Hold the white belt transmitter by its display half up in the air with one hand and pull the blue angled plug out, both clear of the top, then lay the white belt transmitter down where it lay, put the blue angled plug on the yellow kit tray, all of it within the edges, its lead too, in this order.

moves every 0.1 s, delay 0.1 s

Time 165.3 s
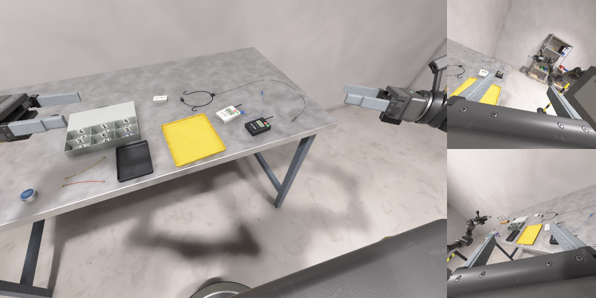C549 R571567351411507545545533583110e636603273 L425561329594507533534477409110e353584247

hold
R497501510501503500500
R492502525502507501500
R484505541502513501500
R479508550502517501500
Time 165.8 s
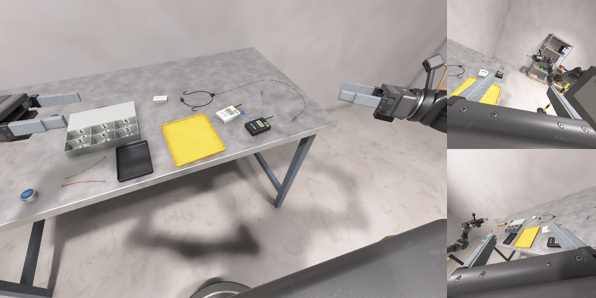C549 R569567357414506550549532581110e636604274 L425561329594507533534477409110e353584248

R475510551502520500500
R474510547501522500500
R474511542500522500500e468521527
R475512538498522500496e463522529
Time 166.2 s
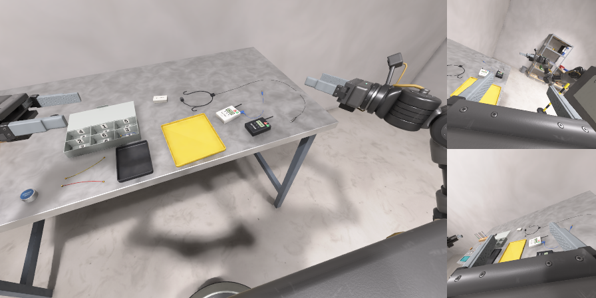C549 R560571375429505570568531566110e628609284 L425561329594507533534477409110e353584247

R475513533496522499500
R475513530495522499493
R475514527494521499500
R476514525493521499500
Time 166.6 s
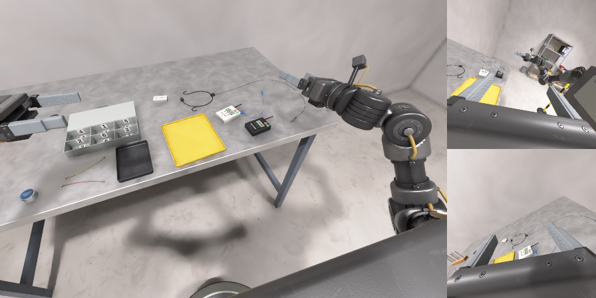C549 R550576388451509587584533543103e614616295 L425561329594507533534477409110e353584247

R476514523492521499500
R476514521492520499495
R479513516492517499500
R483511511492513499500e465508507
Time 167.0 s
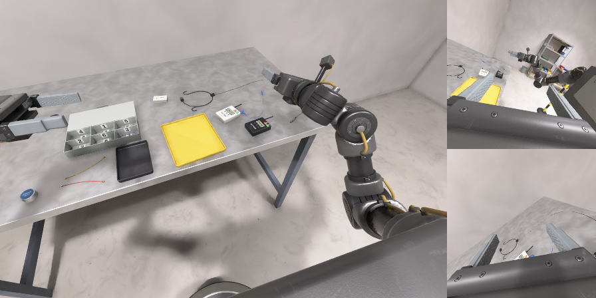C549 R542581397475518595592535517098e593622305 L425561329594507533534477409110e353584247

R487507507493510499500e504488514
R488506506494509499500e535465526
R490508506494509499500e547445538
R491512508493510500497e538436544
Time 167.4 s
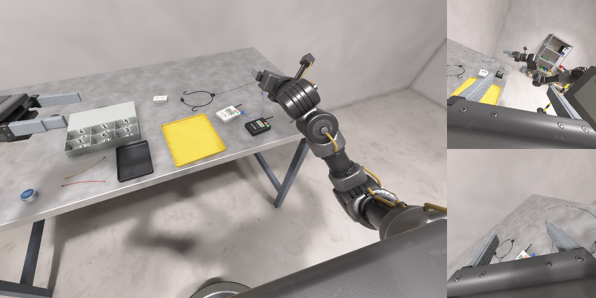C549 R535584400488527596594534502098e589620310 L425561329594507533534477409110e353584248

R491513509493512500500e516442539
R485515508491512500497
R481515508489514499500
R477516509487515499500
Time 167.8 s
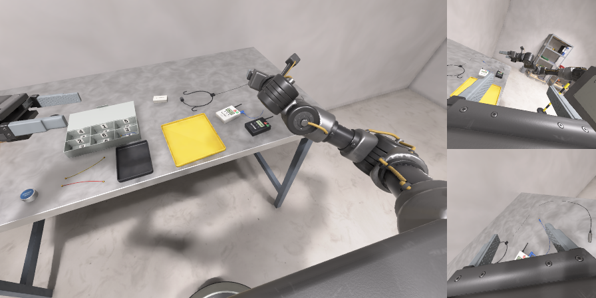C549 R532589404504536593593534483094e599597325 L425561329594507533534477409110e353584247

R477517509486516499500
R477518508485516500495
R478518507485516500500
R478518506485515500500
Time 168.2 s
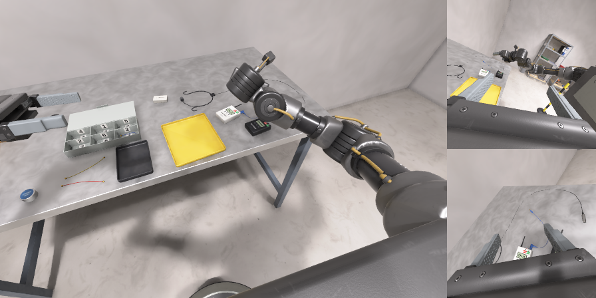C549 R523595407523553582587527458089e580594334 L425561329594507533534477409110e353584247

R478519506485515500500
R477520506485515501500
R476522506485515501500
R477524505485514501500
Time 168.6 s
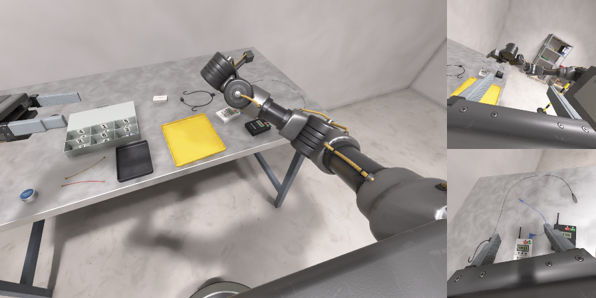C549 R515603410537568564576517437089e559592337 L425561329594507533534477409110e353584247

R477526505485514501500
R480529504486513501500
R486531504488511501500
R493528503492507501500
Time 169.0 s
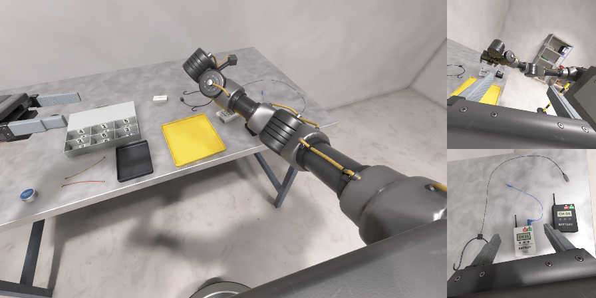C549 R507614412546578541563504422089e538588337 L425561329594507533534477409110e353584247

R498517503496503501500
hold
hold
hold
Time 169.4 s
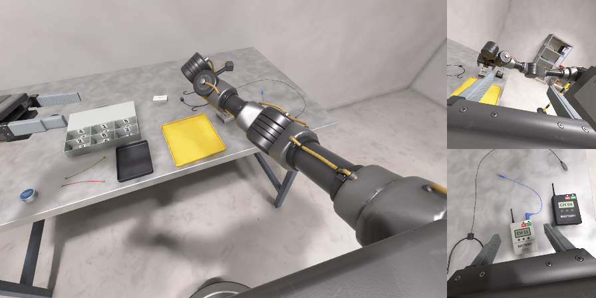C549 R505620412548581534559500419089e529585335 L425561329594507533534477409110e353584247

R503510503
R506520506
R509528507500501500500
R509528507
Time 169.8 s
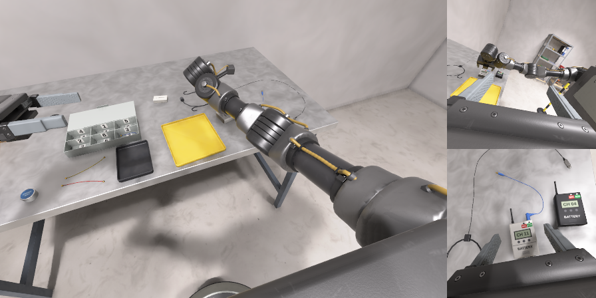C549 R507624414547581535559500419089e529586335 L425561329594507533534477409110e353584248

R507524506
R505519504
R503513503
R502509502
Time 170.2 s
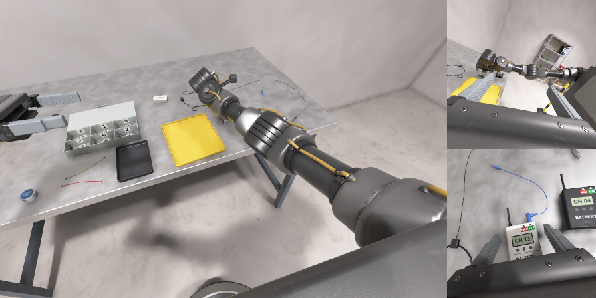C549 R510633416548581534558500419089e528587334 L425561329594507533534477409110e353584247

hold
hold
hold
R501500499500500500460
R501500500500500500460
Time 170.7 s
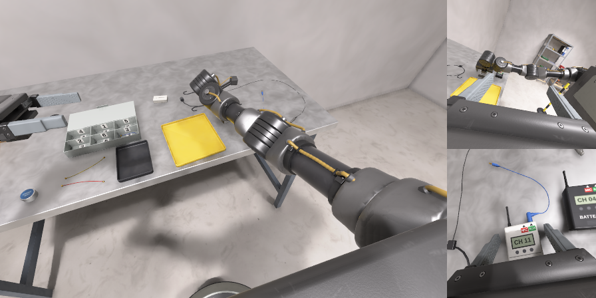C549 R510635416548581534558500419089e527587334 L425561329594507533534477409110e353584247

R501500500500500500460
R500500500501500500460
R500500499500500500460
R500500500500500500490
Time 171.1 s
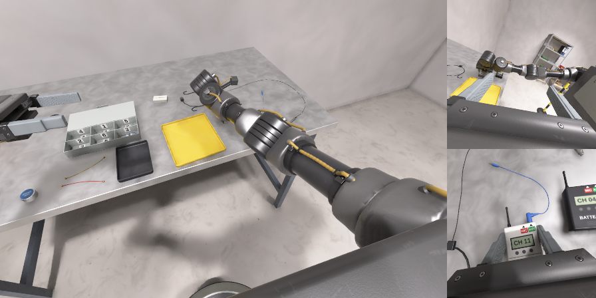C549 R510635416548581535558500419061e528587333 L425561329594507533534477409110e353584247

R500500500500500500490
R500500500500500500490
hold
hold
hold
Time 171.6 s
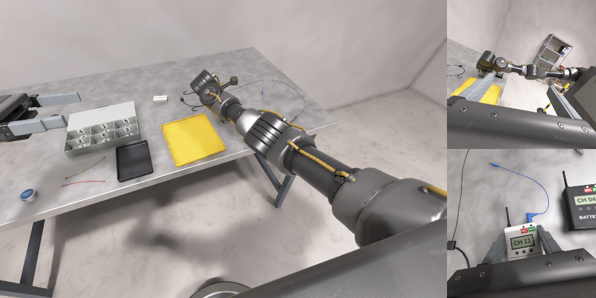C549 R510635416548581534558500419061e528587334 L425561329594507533534477409110e353584247

hold
R500492499 L503498504498500500500
R500484499501499500500 L507497509496500500500
R501472499504496499500 L510495513494499501500
R502467499506493498500 L511495515493499501500
R501466498509488497500 L511495514493499501500
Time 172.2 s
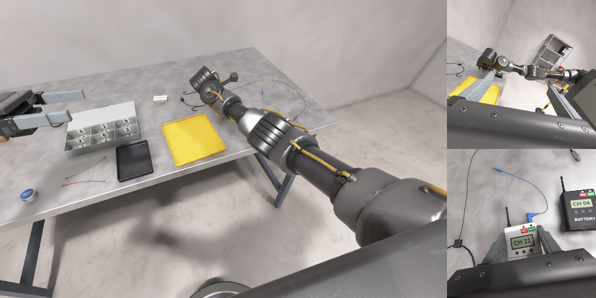C549 R510629416547580537560501420061e531588334 L427560332594509533534473410110e354582251

R500468499511485497500 L511496513492499501496
R500471499512483496500 L510496512493499501500
R500472499512483496500 L510497512492499501489
R499474498512483496500 L510497511492499501500
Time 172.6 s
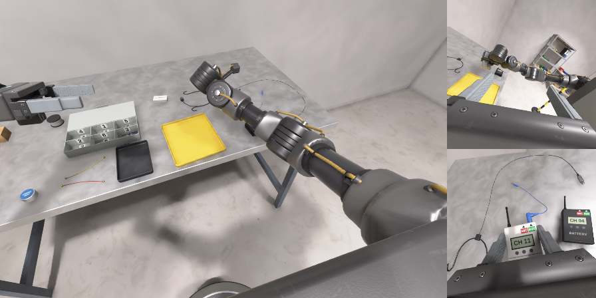C549 R510617415542572555573509433061e545593336 L431558337593513533536465413110e356579258

R498476496512482496500 L509497510492499501494
R497477496511482496500 L509498510493498501500
R497476495511482496500 L509498510493498501494
R497477495511482497500 L509498510493499501500
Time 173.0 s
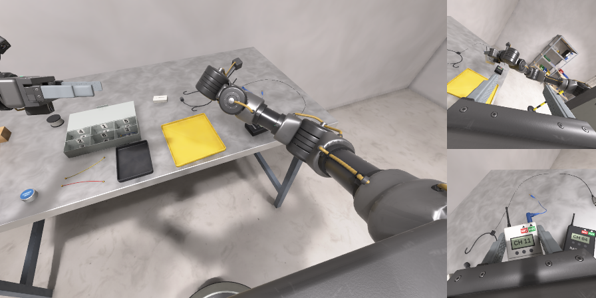C549 R509608414530560574588513454061e558595336 L434558342593518533537456418093e359576264

R496478494511481497500 L509498510492499501494
R496479494510481497500 L509499509492499501500
R495479492510481496500 L510498509492499501494
R495480491510481496500 L509499509493499501500
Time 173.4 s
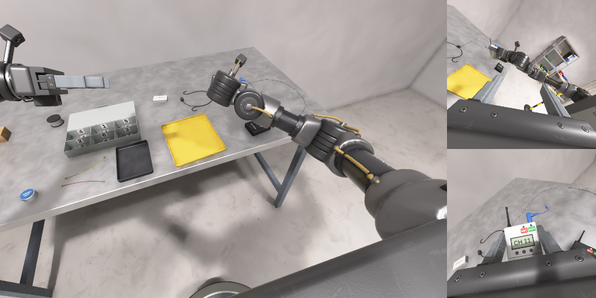C549 R508599412513547587597514478061e570594336 L438557345592522532539449423081e361573270

R494480490509481496500e526504493 L509499508492499501494
R494481489509481496500e522512488 L509499508493499501500
R494482488509481496500e518518485 L509500508492499501494
R494484487509480496500e515522482 L509500508493499501500
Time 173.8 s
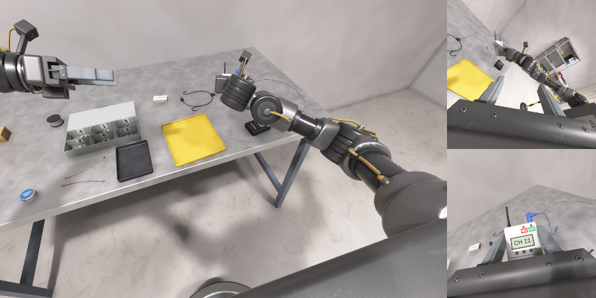C549 R505592408492536593599510505061e580596333 L441556349591526531540442429069e364570275

R493483486508480496500 L509499508492499501494
R492484484507480496500 L510500508492499501500
R492485483507480496500 L510500507492499501493
R492487482507480496500 L510501507493498501500
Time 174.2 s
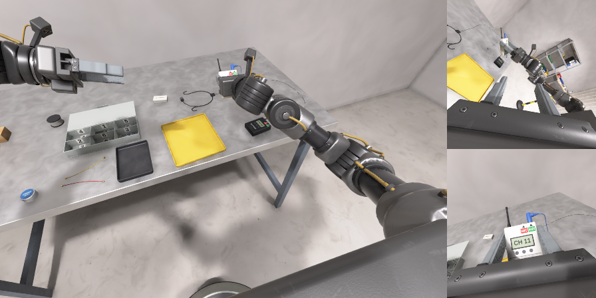C549 R503586403469528591595502531061e583605326 L445557352591530529542435436057e368566280

R492488482506480495500 L510501507493499501494
R492489480506480495500 L511502507492499501500
R491490480505480494500 L512501507492499501494
R491491478504479494500 L511501507493499501500
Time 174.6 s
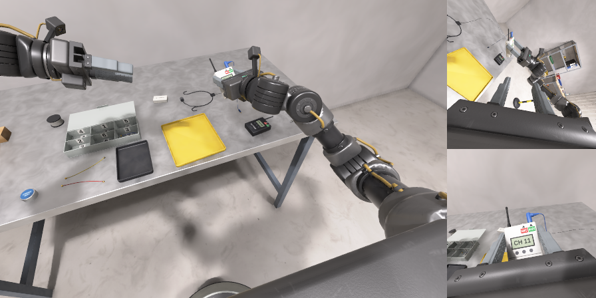C549 R500581396448522583584493555061e588606324 L449557355590534527543430444044e371563284

R491491478504479494500 L512502507493499501493
R490492476504479494500 L511502507493499501500e508489507
R490493476504480494500 L513502506492499501495e508488506
R490493475503480494500 L513503506492499501500
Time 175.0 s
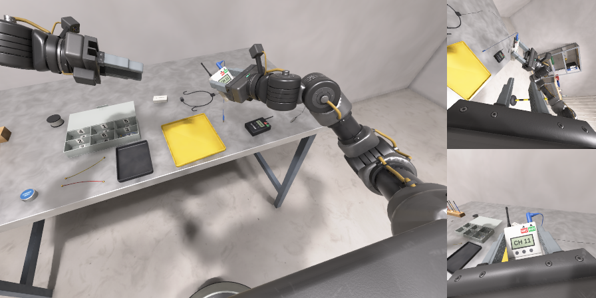C549 R496578387429523567565483574061e595600326 L453558358589538524545425452031e375560288

R490494474502479493500 L513504506492499501500
R489495473502479493500 L514505506493499501500e511493507
R489497471502479492500 L515505506493498500500e507492507
R488498469502480492500 L516506505492499501500
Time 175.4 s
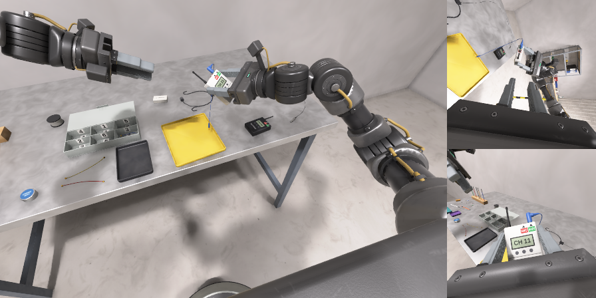C549 R492576377416528547541475588061e598593328 L458559360589541521546421460026e379556291

R488498468502480492500 L517507505493499501500
R488498469501482493500 L516507504494499501500
R490499473500485494500 L515507503496499500500
R493499483500491496500 L508504502
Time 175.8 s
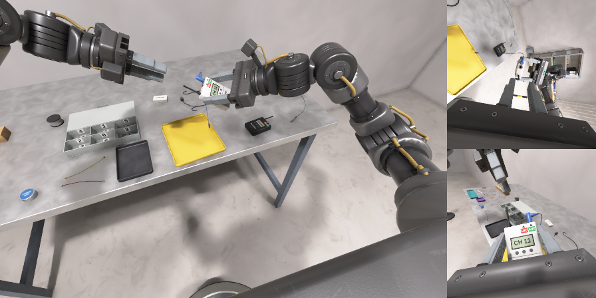C549 R488576365410536525514470594061e597586332 L465562362588544518548418468026e383554295

hold
hold
hold
hold
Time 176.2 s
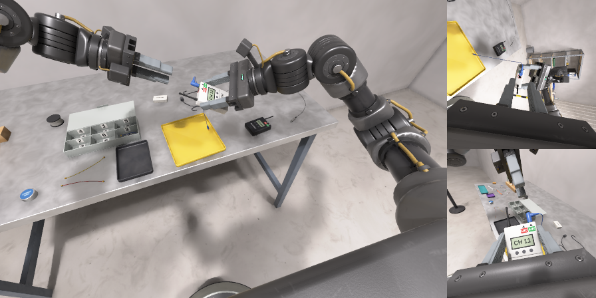C549 R486576361410539518506470595061e596584334 L467563363588544518548417470026e385554296

hold
hold
hold
hold
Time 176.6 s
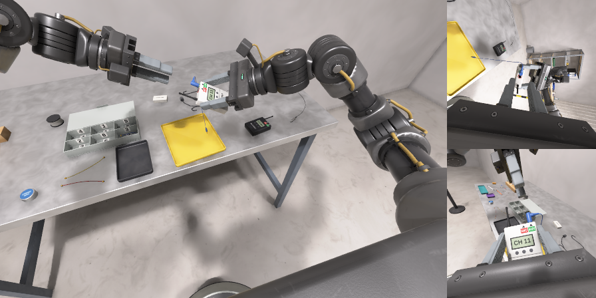C549 R486576361410539518506470595061e596584334 L467563363588544518548417470026e385554296

hold
hold
hold
hold
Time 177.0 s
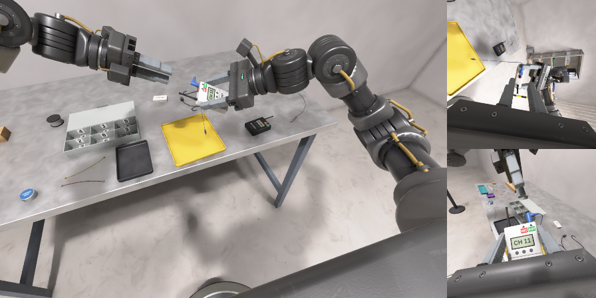C549 R486576361410539518506470595061e596584334 L467563363588544518548417470026e385554296

hold
hold
hold
hold
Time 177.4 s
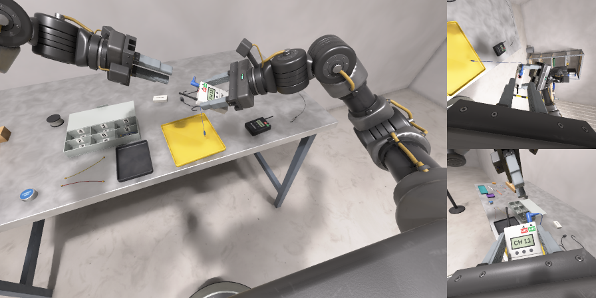C549 R486576361410539518506470595061e596584334 L467563363588544518548417470026e385554296

hold
hold
hold
hold
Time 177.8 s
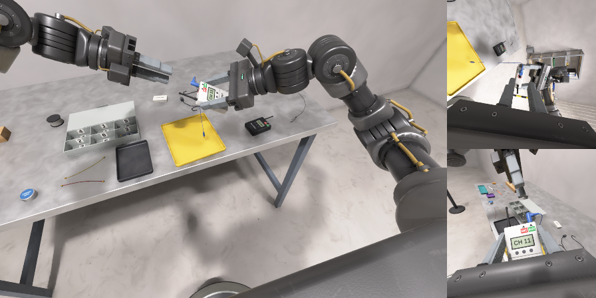C549 R486576361410539518506470595061e596584334 L467563363588544518548417470026e385554296

hold
hold
hold
hold
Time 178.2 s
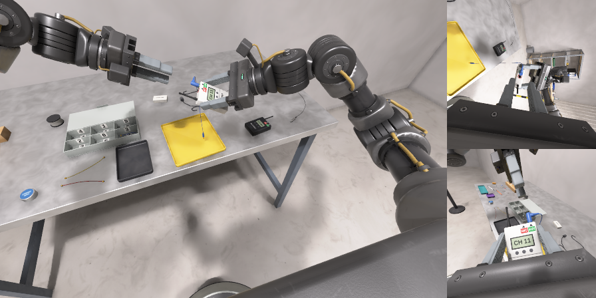C549 R486576361410539518506470595061e596584334 L467563363588544518548417470026e385554296

hold
hold
hold
hold
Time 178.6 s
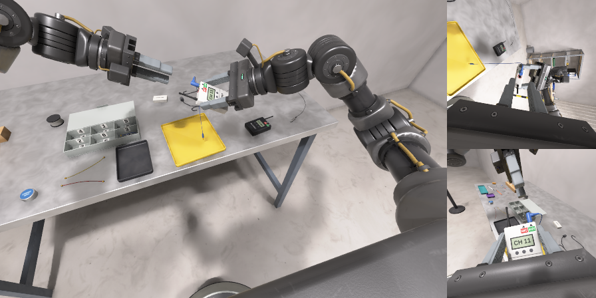C549 R486576361410539518506470595061e596584334 L467563363588544518548417470026e385554296

hold
hold
hold
hold
L510504501499500501500
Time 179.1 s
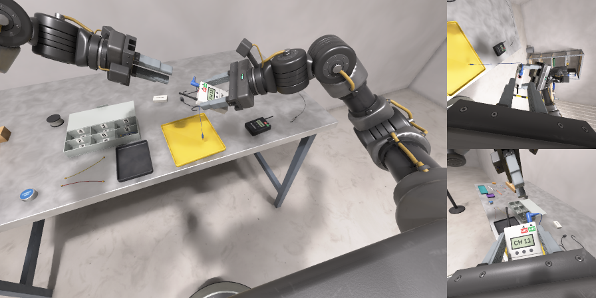C549 R486576361410539518506470595061e596584334 L467563363588544518548417470026e385554296

L520509503499499502500
L529514505
L531515506
L527514505
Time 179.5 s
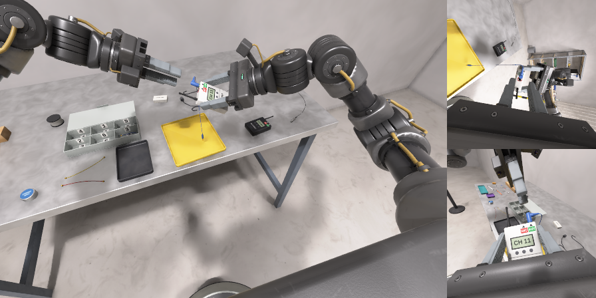C549 R486576361410539518506470595061e596584334 L473566364587546518549418471026e389555298

L521510504
L514507502
L508504501
L504502500
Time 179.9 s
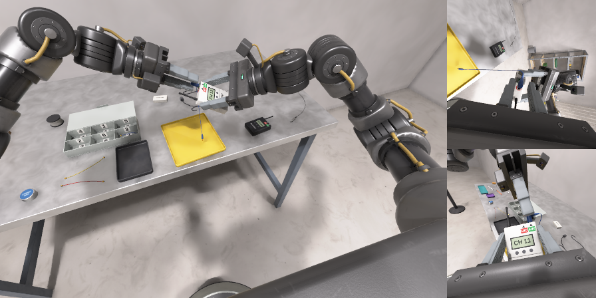C549 R486576361410539518506470595061e596584334 L482570365587546518549418471026e394558300

hold
hold
L500499500500500500474
hold
hold
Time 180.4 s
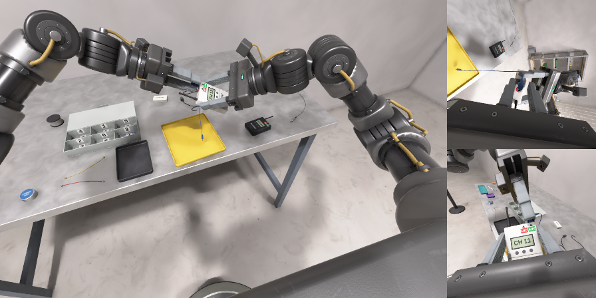C549 R486576361410539518506470595061e596584334 L483571366587546519549418471026e395558301

hold
L500499499
hold
hold
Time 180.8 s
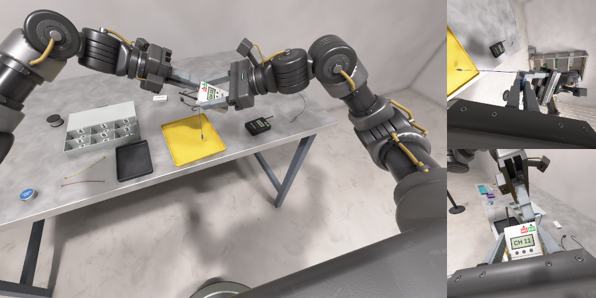C549 R486575361410539518506470595061e596584334 L483571366587546519549418471008e395558301

L498498499500500500500
L496497499
L493495499
R501501500 L490493498
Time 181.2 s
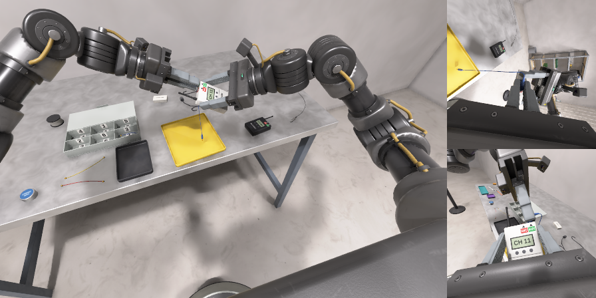C549 R486575361409538518505469595061e596584334 L482571366587546519550418471008e395558301

L484490498
L480488497
L478489497
L480489497
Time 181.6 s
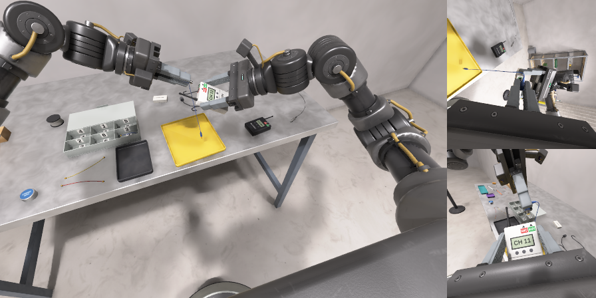C549 R486576361410539518506470595061e596584334 L477567365587546519550418471008e392556299

L486492498
hold
hold
hold
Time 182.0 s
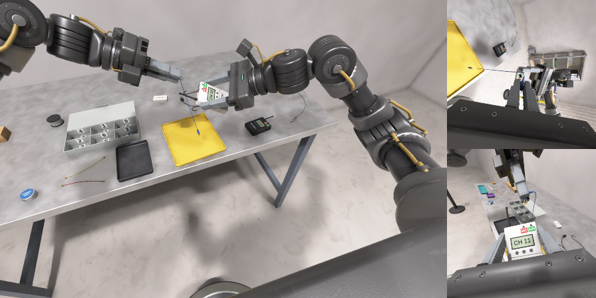C549 R486576361410539518506470595061e596584334 L472565364587546519549418471008e389554298

hold
hold
hold
hold
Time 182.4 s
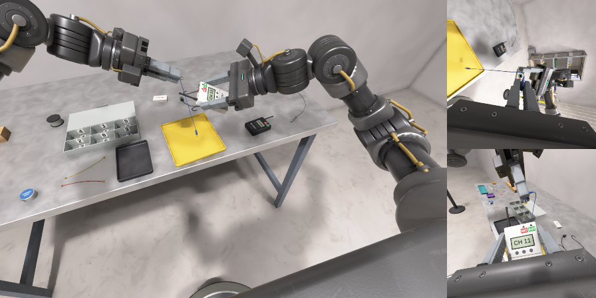C549 R486576361410539518506470595061e596584334 L472565364587546519550418471008e389554298

hold
hold
hold
hold
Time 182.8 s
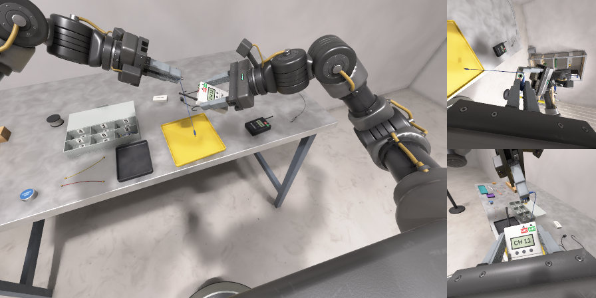C549 R486576361410539518506470595061e596584334 L472565364587546519550418471008e388554298

hold
hold
hold
hold
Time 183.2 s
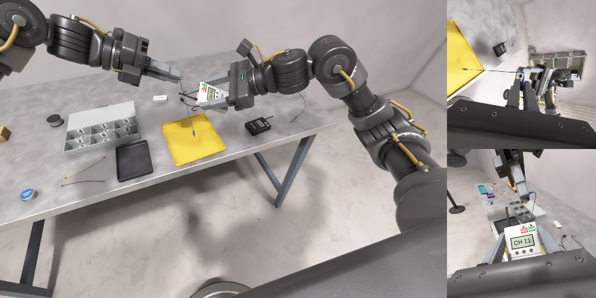C549 R486576361410539518506470595061e596584334 L472565364587546519550418471008e388554298

hold
hold
hold
hold
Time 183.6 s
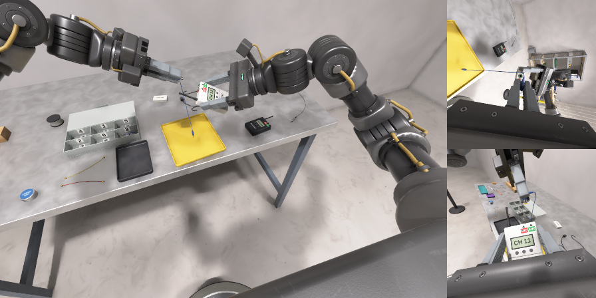C549 R486576361410539518506470595061e596584334 L472565364587546519550418471008e388554298

hold
hold
hold
hold
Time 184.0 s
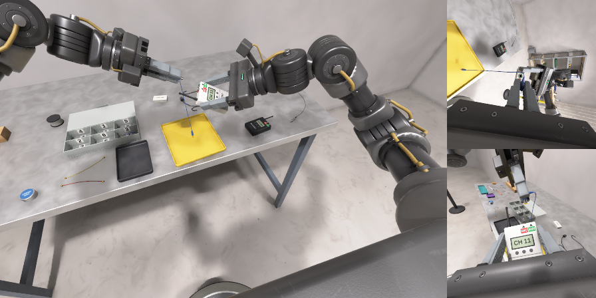C549 R486576361410539518506470595061e596584334 L472565364587546519550418471008e388554298

hold
hold
hold
R503499510500505502500 L494499499500500501500
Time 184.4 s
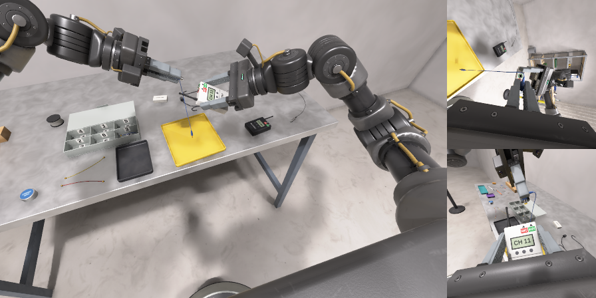C549 R486576361410539518506470595061e596584334 L472565364587546519550418471008e388554298

R507499520500510505500 L489499498501499502500
R511499529499516507500 L488499499503498505500
R512500530499519508500 L492501500505497509500
R512500531499520508500 L495501501505496512500
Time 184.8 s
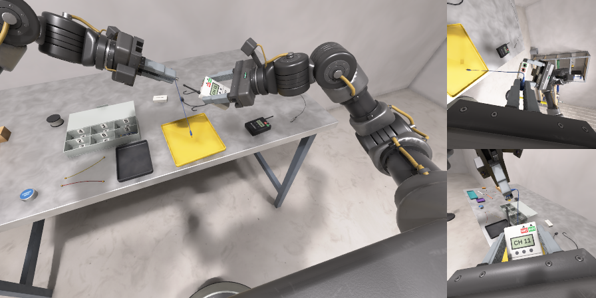C549 R489575369411534530521471593061e598587332 L469565364585549521553421470008e387553297

R512502529498520508500 L495502501505495513500
R511503528498521507500 L495502500505495513500
R510503527497521507500 L494502500506495512500
R509504525497521507500 L494502501506495512500e498485498
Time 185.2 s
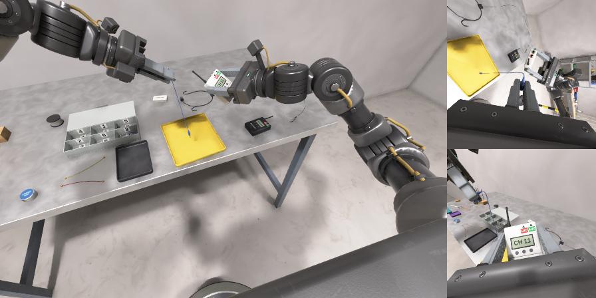C549 R493576380419526553548477585061e598593328 L467565364574561530568433469008e386548296

R510504524497521507500 L494502501506495512500e498479497
R510506523497521506500 L495502501506496512500
R510506522496521506500 L496502500506496512500
R509508522495521506500 L496502500506496513500e502482499
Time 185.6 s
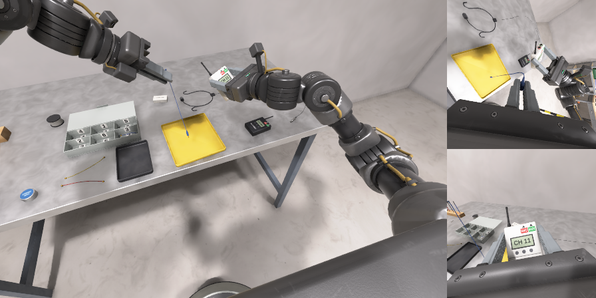C549 R497578390434523571570486570061e595599326 L464567365562568539579447469008e385542295

R508508521495521506500 L495502500505495513500e504476499
R508510519495521505500 L495502501505495512500e504478499
R509510518495521505500 L496503500505495512500e506482500
R508511517494520505500 L496503500506495512500
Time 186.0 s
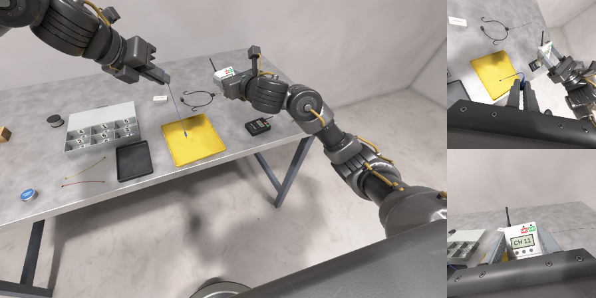C549 R500582398454524585587496549061e587606325 L463568365547574548588463471008e386535295

R508512517493520505500 L496502500506495513500e509482501
R507513515493521505500 L496502500506495513500e510477500
R508514514493521504500 L497502500505496513500e512476500
R509515514492521504500 L497503500506496512500e513477500
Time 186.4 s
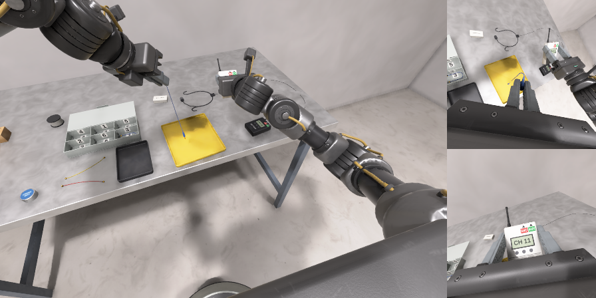C549 R503587404476530592597505524061e583605327 L461569365531577556595481474008e389528295

R507516513492519504500 L497503500505496512500e515477500
R506517512491519504500 L497503500505496511500e516477500
R505517510491519504500 L498502499504496509500
R505517509490520504500 L499501499503497506500
